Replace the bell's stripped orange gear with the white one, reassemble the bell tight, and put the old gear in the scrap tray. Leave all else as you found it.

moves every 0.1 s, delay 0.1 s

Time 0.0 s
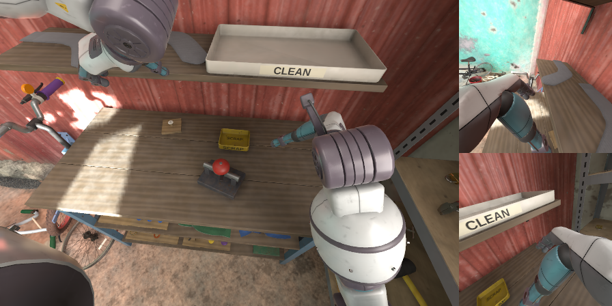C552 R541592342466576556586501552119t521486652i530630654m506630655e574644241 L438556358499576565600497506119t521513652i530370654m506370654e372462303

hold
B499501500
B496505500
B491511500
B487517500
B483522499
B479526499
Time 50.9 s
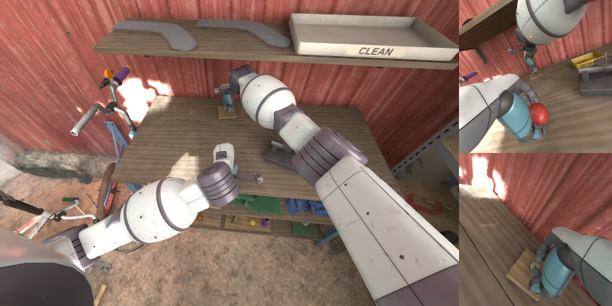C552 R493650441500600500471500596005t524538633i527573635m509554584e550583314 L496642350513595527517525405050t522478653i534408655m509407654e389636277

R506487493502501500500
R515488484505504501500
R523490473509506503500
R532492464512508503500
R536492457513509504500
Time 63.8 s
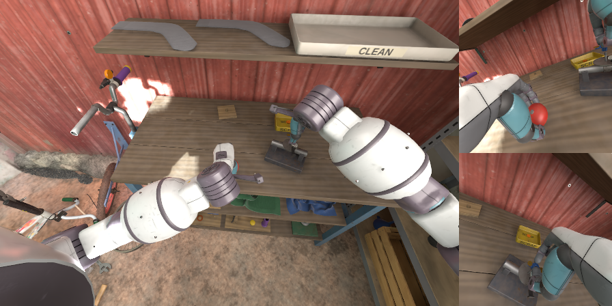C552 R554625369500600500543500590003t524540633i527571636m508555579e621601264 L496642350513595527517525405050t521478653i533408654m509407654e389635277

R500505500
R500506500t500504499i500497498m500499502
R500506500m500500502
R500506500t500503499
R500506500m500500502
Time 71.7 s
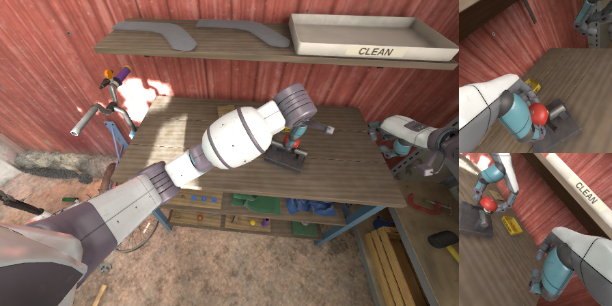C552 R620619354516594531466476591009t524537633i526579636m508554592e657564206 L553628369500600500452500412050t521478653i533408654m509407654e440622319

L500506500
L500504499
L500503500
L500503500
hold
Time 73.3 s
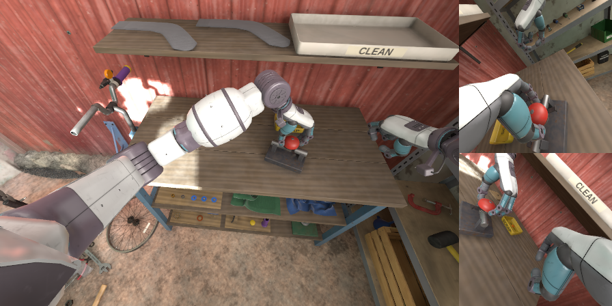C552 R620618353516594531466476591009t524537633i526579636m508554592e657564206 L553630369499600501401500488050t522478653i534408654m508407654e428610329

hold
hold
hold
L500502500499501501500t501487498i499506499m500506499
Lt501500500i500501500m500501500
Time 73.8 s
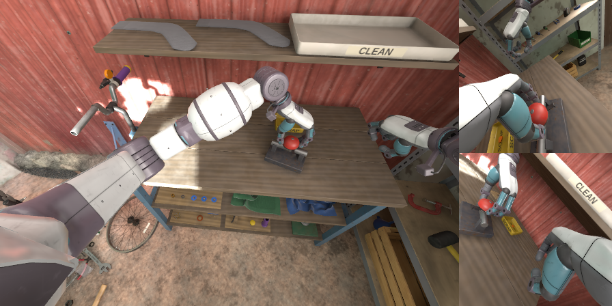C552 R619618353516594531466476591009t524537633i526579636m508554592e657564206 L553630369500600501400500506050t522478653i534408654m508407654e429608331

L500500500t500501500i500499500m500499500
L499499500500499500500
L499496500t499500500i500499500m500499500
L499493500500498500500t500501500i500499500m500499500
L500493500500490500500t500504500i500495500m500496500
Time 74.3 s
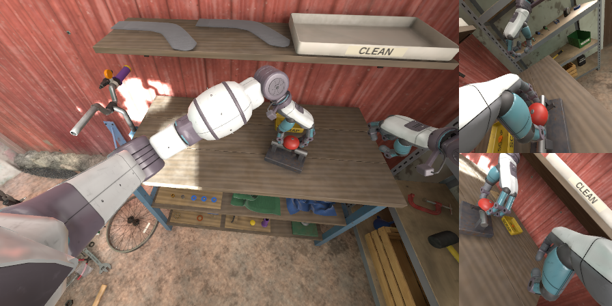C552 R619618353516594531466476591009t524537633i526579636m508554592e657564206 L553629369500600500400500505055t522480653i535405655m508405655e429607331

L500497500500480500500t500504500i499494500m500494500
L500501499500473500500m501496500
L500500501501474500500t500501500i499499500
L501500507501482500500
L504500514501491500500
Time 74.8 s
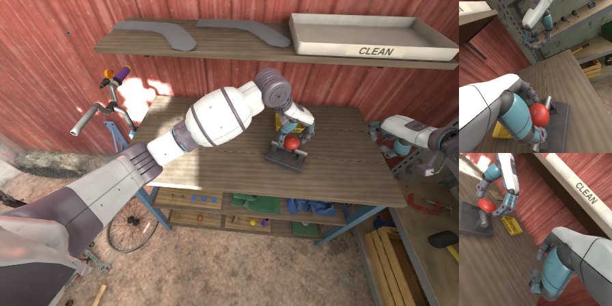C552 R619618353516594531466476591009t524537633i526579636m508554592e657564206 L553628370500600500404500471064t521484653i534400655m509400655e428610328

L511500520500496500500
L519500522500497500500
L523500519500496500500
L525501512501496500500t501493500
L525500502501496500500t505491500
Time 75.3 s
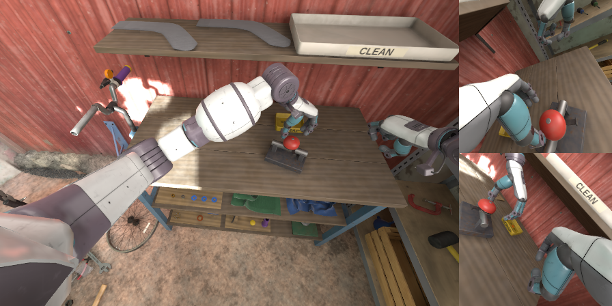C552 R620618353516594531466476591009t524537633i526579636m508554592e657564206 L560627379499600500407499463070t516490653i533400655m509400655e435609330

L525500493501496499500t508490500
L520501483500495499500t512492501
L513502476500495499500t514497501
L501502473500495500500t514505502
L491502476500495500500t508510501
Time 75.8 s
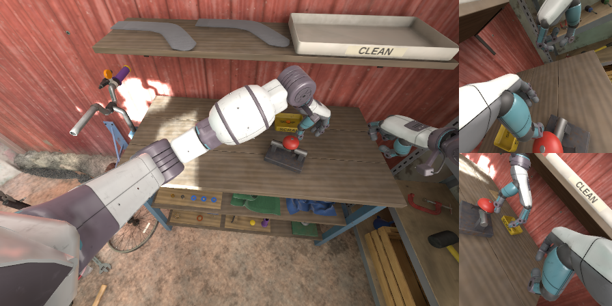C552 R619618353516594531466476591009t524537633i526579636m508554592e657564206 L569627374500600500410500457051t523472652i533400655m509400655e443609330

L482502483500495500500t504513501
L476503491500495500500t499515501
L474503500500495500500t496513501
L475502508500496500500t494511501
L480502517500496500500t493506500
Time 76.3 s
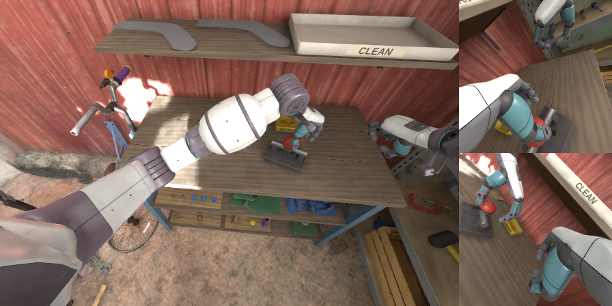C552 R619618353516594531466476591009t524537633i526579636m508554592e657564206 L560627369500600500414500449067t532488654i533400655m509400655e437614326

L487502523500497500500t492501500
L496501526500496500500t491496500
L505501525500496500500t490491500
L515501520500496500500t493488500
L521502513501496500500t498486500
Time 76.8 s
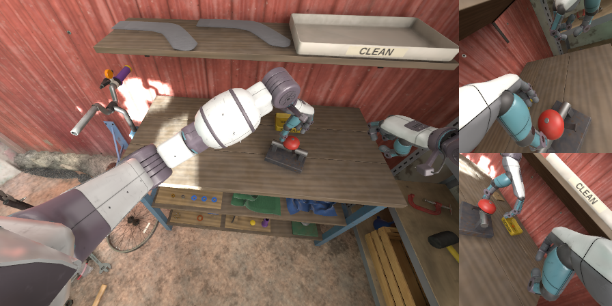C552 R620618353516594531466476591009t524537633i526579636m508554592e658564206 L557627379500600500418500443074t517494653i533400655m509400655e435612327

L524501503501496500500t503487500
L523501493501496500500t508489500
L519501483500496500500t510493500
L512501477500495500500t511500501
L502502474500495499500t511507502
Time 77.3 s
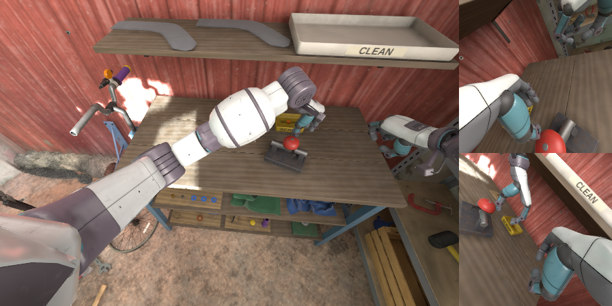C552 R619618353516594531466476591009t524537633i526579636m508554592e657564206 L567627379499600500422499438050t515471651i533400655m509400655e444611328

L492502476500495500500t509512502e490509492
L482503482500495500500t505516502
L475503490500495500500t500518502
L473503500500496500500t495515501
L474502509500496501500t493511500
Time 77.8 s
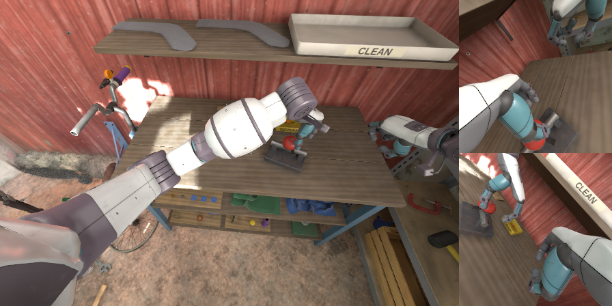C552 R619618354516594531466476591009t524537633i526579636m508554592e657564206 L562627370500600500427500431063t532484654i533400655m509400655e441616325

L479503517500497501500
L485503524500497500500t492499500
L490502531500496500500t491495500
L496502535500496500500t492490500
L516501530500495500500t495489500
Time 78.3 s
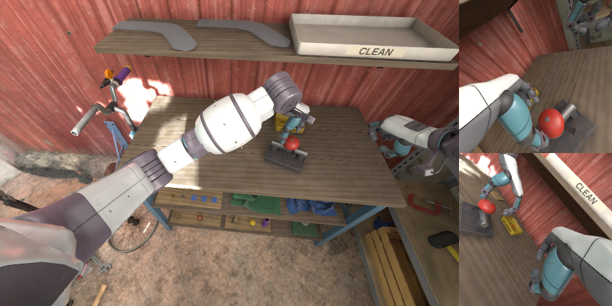C552 R620618353516594531466476591009t524537633i526579636m508554592e657564206 L553628381500600500432500426073t520493653i533400655m509400655e435615325

L535500518501495500500t500493500
L544500495501495500500t503496500e539496502
L537500475501495500500
L518500459501494500500t504500500
L497500454501494500500
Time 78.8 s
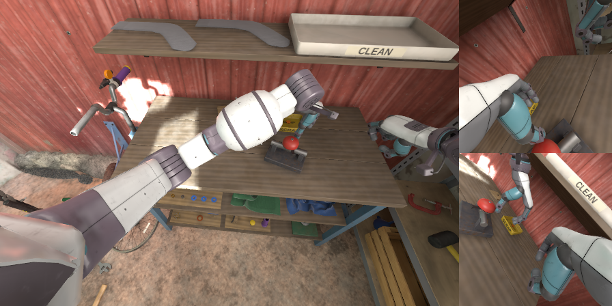C552 R619619353516594531466476591009t524537633i526579636m508554592e657564206 L568628381500600499439499421062t520482653i533400655m509400655e449613327

L476500463500495500500t501504500
L464501476500496500500t499505500
L463500493500496500500t499502500
L470501502499496501500e475502499
L483503505499495501500
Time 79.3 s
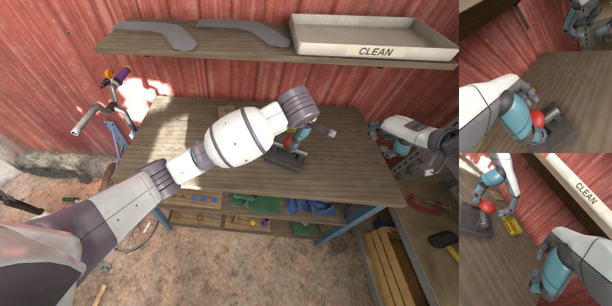C552 R620618353516594531466476591009t524537633i526579636m508554592e657564206 L556628369501600501446501416064t521484653i533400655m509400655e441620320

L493506502499495501500t500498500i500502500m500502500
L500506500500496500500t500495500i500505500m500505500
L501504500500497500500t500495500m500505500
Lt500495500i500505500m500506500
R500500500 Lt500501500i500505500m500505500
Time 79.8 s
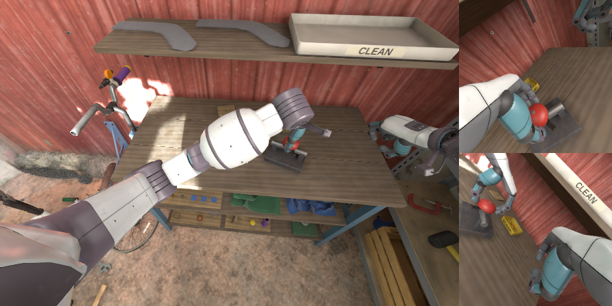C552 R619618353516594531466476591009t524537633i526579636m508554592e657564206 L553630369500600500452500412056t521481653i533405655m509405655e438621320

Li500501500m500506500
Lt501495500i500502500m500502499
Lt501484498i499506499m499505498
Lt502476496i499511498m499510496
L499500500500502500500t502475496i499512498m499512497
L500500500500507500500t502475495i499514497m500513496
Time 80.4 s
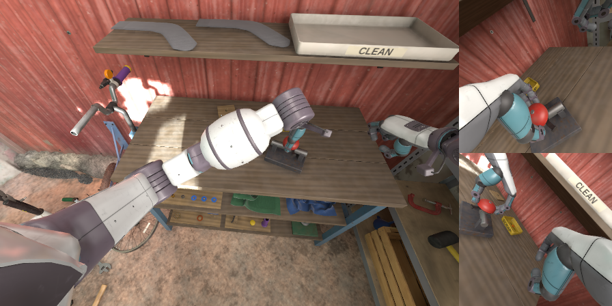C552 R620618353516594531466476591009t524537633i526579636m508554592e657564206 L553630369500600500452500412051t521479653i533407655m509408654e438621319

L500500500500514500500m500513497
L500500500500522500500
L499500500500531500500i499513498
L500500500500537500500
L499500500499539499500
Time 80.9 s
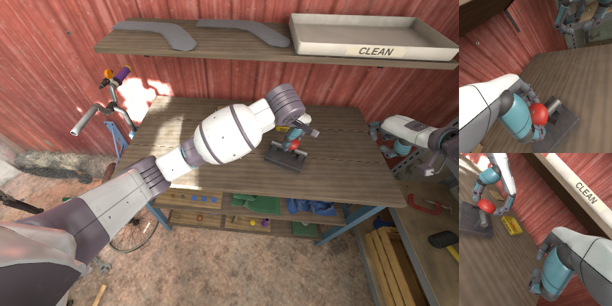C552 R620618353516594531466476591009t524537633i526579636m508554592e657564206 L553630369499600500429500430050t521478653i534408654m509408654e432618322

L499500500499539499500
L499500500499539499500
L500500500499536500500
L499500500499530500500
L499500500499520500500
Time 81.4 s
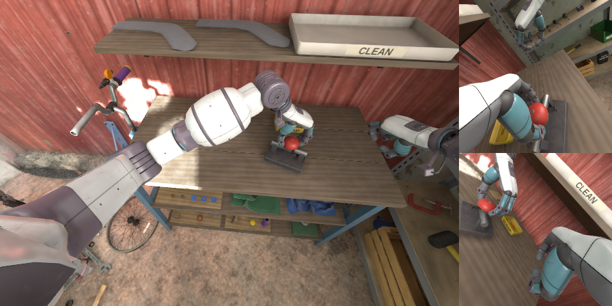C552 R620618353516594531466476591009t524537633i526579636m508554592e657564206 L553630369500600501401500488050t521478653i534407655m509408655e427609329

hold
hold
hold
L499500499500500500500t500488498i499507499m500507498
Lt500501500i500501500m500501500
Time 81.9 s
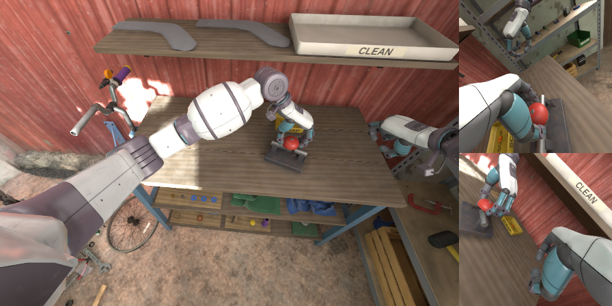C552 R620618353516594531466476591009t524537633i526579636m508554592e657564206 L553630370500600500400500506050t521478653i534407655m509408655e429607331

Li500499500m500499500
L499500500500497500500
L499500500500488500500t501500500i500499500m500499500
L500500500500477501500t500501500i500499500
L500500500500464501500t501505500i500495500m500496500
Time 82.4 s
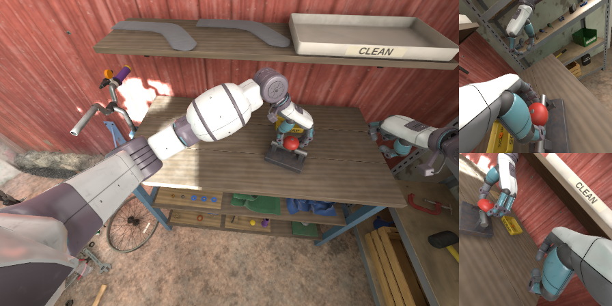C552 R620618353516594531466476591009t524537633i526579636m508554592e657564206 L553630369500600500400500496055t521480653i534405655m509405655e428607331

L500500500500454500500t500506500i500494499m500494499
L500501499500449500500t500503500i500496500m500494499
L501499499501450500500i500499500m500498500
L501499500502457500500t500499500
L501500500502467501500t500497500i500502500
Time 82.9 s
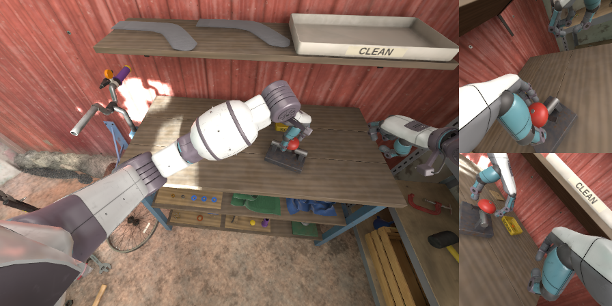C552 R620618353516594531466476591009t524537633i526579636m508554592e657564206 L553630369500600499432499427065t521485653i534400655m509399654e431616324

L500500500501480501500t500494500i500505500m500504500
L501500499501491501500i500505500m500505500
L500500500501497501500t500496500i500505500m500505500
Lt500501500i500505500m500505500
L500500500500500500500i500505500m500505500
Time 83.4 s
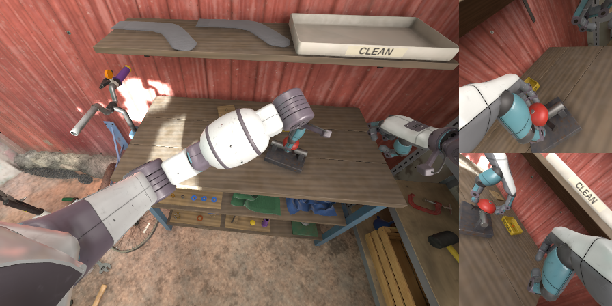C552 R620618353516594531466476591009t524537633i526579636m508554592e657564206 L553630369500600500452500412055t521481653i534405655m509405655e437620320

Li499500500m500505500
Lt500495500i499503499m500502499
Lt501485499i499507499m500506498
L500500499500502500500t502477497i499512498m500510497
L500500500500507500500t502476496i499513498m500512497
L500500500500514500500t502475495i499515497m500514496
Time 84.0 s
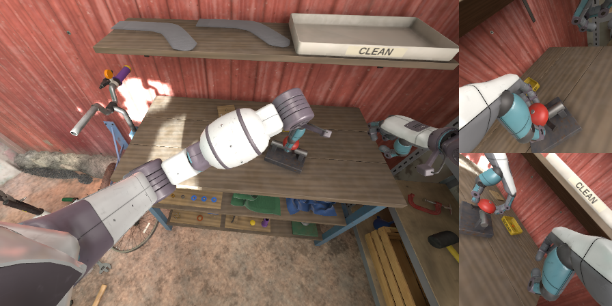C552 R620618353516594531466476591009t524537633i526579636m508554592e657564206 L553630369500600500451500413051t521479653i533407655m509408654e437620320

L500500500500522500500
L500500500500531500500e478485512
L500500499499537500500
L500500500499539499500
L499500499499539499500
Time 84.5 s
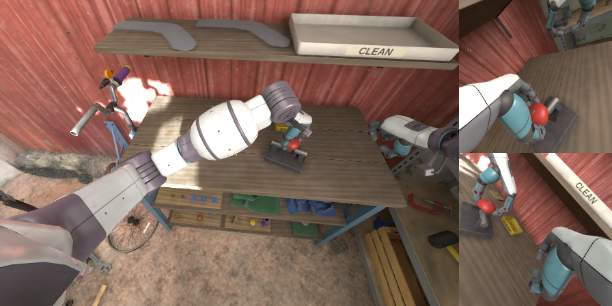C552 R620618353516594531466476591009t524537633i526579636m508554592e657564206 L553630370499600501420500440050t521479653i534408654m509408654e429615325

L499500499499539499500
L499500499499536500500
L499500499499530500500
L499500499499520500500
L499500499499510500500
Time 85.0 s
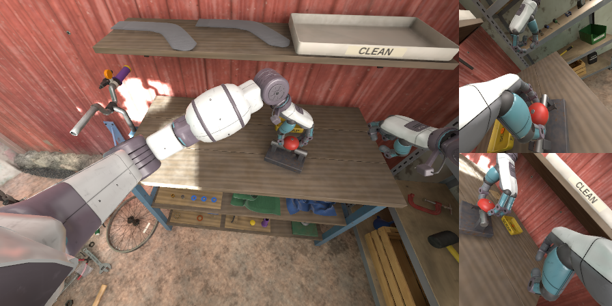C552 R620618353516594531466476591009t524537633i526579636m508554592e657564206 L553630370500600501400500497050t523478653i534407654m509409654e427606331

hold
hold
L500500500500500500500
hold
Lt498475495m500512497
hold
L500500500500500500500
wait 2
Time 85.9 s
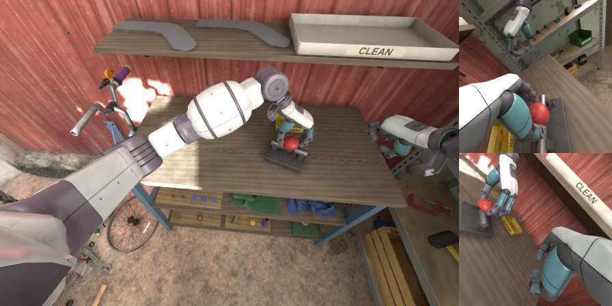C552 R620618353516594531466476591009t524537633i526579636m508554592e657564206 L554630370500600501400500505050t523479653i534407654m509409654e428605332

hold
Lt497476495i499514498m500511497
L499500499500501500500t499489498i500507499m500505498
L499500498499502500500t501500500i499500500m500500501
L499500498499501500500t500501500i500499500m500499500
L499500498500498500500
L499500499500487500500t500501500i500499500m500500499
L499500499500474500500i500499500m500499500
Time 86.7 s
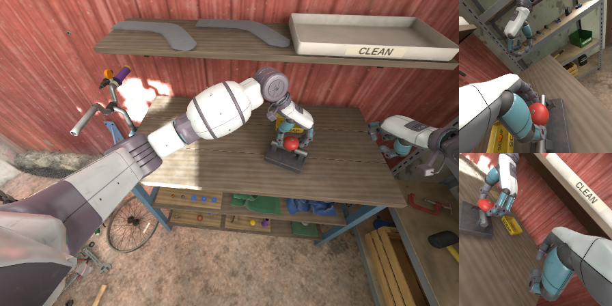C552 R620618353516594531466476591009t524537633i526579636m508554592e657564206 L553630370500600501400500503054t523481653i534405655m509407655e428606332

L500500499500461500500t500505500i500495500m500495500
L500500499500453500500t499504500i500494500m500493500
L501500499501454500500t499502500m500494499
L501500500501460500500t499498500i500501500m500501500
L501500500501473500500t499494500i500505500m500505500
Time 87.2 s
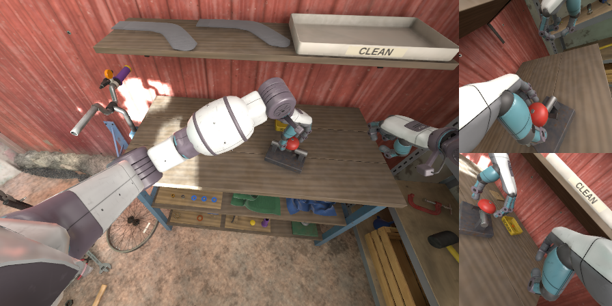C552 R620618353516594531466476591009t524537633i526579636m508554592e657564206 L553630370500600499420500439065t522484653i534399655m509399654e428613326

L501500500501486501500t499494500
L500500500501495501500t499495500i500505500m500505500
Lt500501500i500505500m500505500
Li500505500m500505500
Lt500499500i500501500m500501500
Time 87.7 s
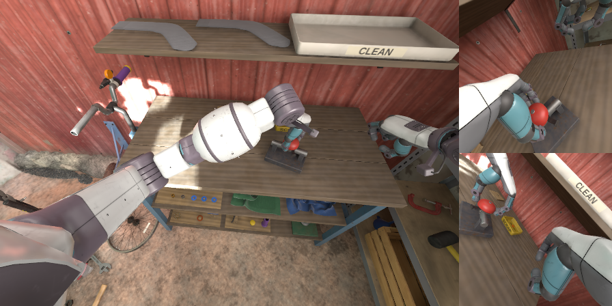C552 R620618353516594531466476591009t524537633i526579636m508554592e657564206 L553630370500600500433500425054t521481653i534405655m509407655e431617323

Lt501488498i499505499m500505498
Lt501478496i499509498m500509497
L500500499500501500500t502474495i499512497m500511496
L500499500500504500500t502476496i499512498m500511497
L500499500500511500500t502475496i498514498m500513497
L500499500500519500500t501475495
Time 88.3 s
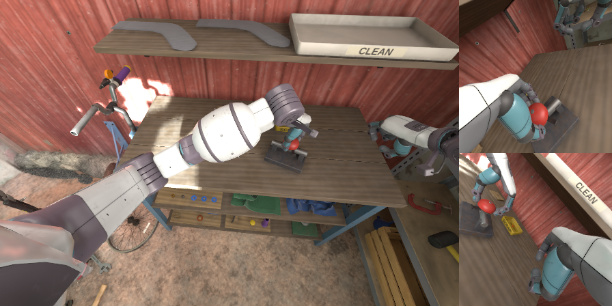C552 R620618353516594531466476591009t524537633i526579636m508554592e657564206 L553630369500600500432500427050t522478653i534407654m509408654e431616324

L500499499500528500500m500512497
L500500499499535499500
L500500499499538499500t496476495
L500500499500497500500t491476495
Lt488476495
